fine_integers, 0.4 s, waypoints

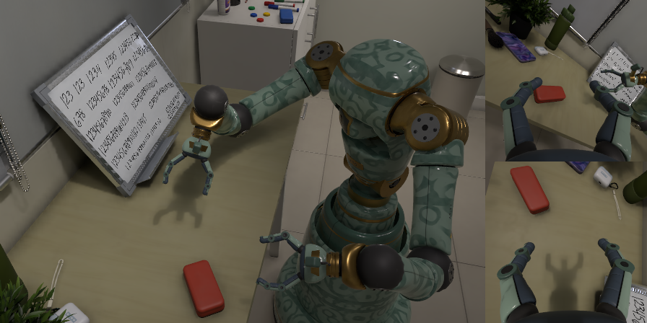R 535 -27 138, 54 34 -77, 78 -54 32, 71, tips 0 -41 96, 0 40 97. L 520 227 171, 73 -67 -16, -50 -68 54, 52, tips 0 32 96, 0 -31 97. Camera 766 566 711, -40 -66 -63, -86 52 1
53548,-2737,13834,-25311,-15038,-10638,7063,0,-4112,9621,0,4040,9677,51950,22741,17135,19258,-1609,12952,5224,0,3178,9593,0,-3136,9653

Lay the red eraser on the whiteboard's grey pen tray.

56160,6304,10501,-22770,-15291,-9860,7005,0,-4044,9615,0,4079,9706,51489,24024,17227,19309,-1433,13055,5259,0,3192,9592,0,-3207,9621
